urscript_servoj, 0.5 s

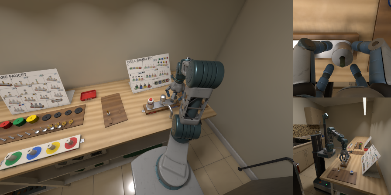R joints 39 -17 6 117 0 57 112, 490 -226 91, 0 0 -100, -70 -72 0, 67, tips 0 -43 158, 43 0 157, 0 43 158, -43 0 157. Torso joints 571. Base. Head -16 47. Camera 17 141 683, 65 -19 -73, -28 -96 0
servoj([0.6826, -0.2955, 0.1096, 2.0397, -0.0057, 0.9906, 1.9621])
rq_move(148)
set_thumb([0.000, -0.043, 0.158])
set_index([0.043, 0.000, 0.157])
set_middle([0.000, 0.043, 0.158])
set_ring([-0.043, 0.000, 0.157])
set_torso([0.571])
set_base([0.000, 0.000, 0.0000])
set_head([-0.2792, 0.8215])

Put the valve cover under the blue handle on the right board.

servoj([0.6824, -0.2933, 0.1311, 2.0598, -0.0065, 0.9467, 1.9573])
rq_move(151)
set_thumb([0.000, -0.041, 0.158])
set_index([0.041, 0.000, 0.157])
set_middle([0.000, 0.041, 0.158])
set_ring([-0.041, 0.000, 0.157])
set_head([-0.2772, 0.8204])
